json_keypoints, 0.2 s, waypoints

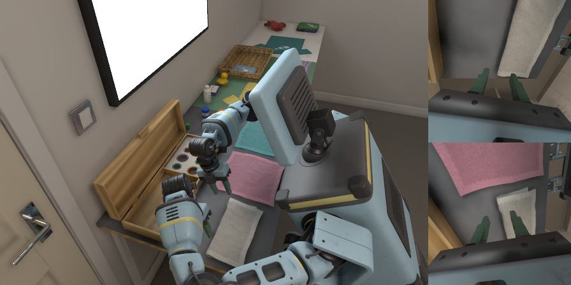R 438 44 79, -35 0 -94, -94 0 35, 45. L 440 233 80, -33 0 -94, -94 -1 33, 45. Base. Camera 207 698 899, 28 -71 -64, -93 -36 -2
{"right": {"points": [479.4, 43.4, 191.6, 467.9, 43.7, 67.9, 407.3, 43.6, 90.4]}, "left": {"points": [480.5, 233.0, 192.8, 409.7, 232.6, 90.6, 471.0, 233.0, 68.9]}, "base": [0.0, 0.0, 0.000]}

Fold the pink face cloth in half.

{"right": {"points": [478.4, 43.3, 192.2, 467.1, 43.6, 68.4, 406.5, 43.5, 90.9]}, "left": {"points": [480.4, 232.9, 192.7, 409.4, 232.5, 90.7, 470.6, 232.8, 68.8]}}
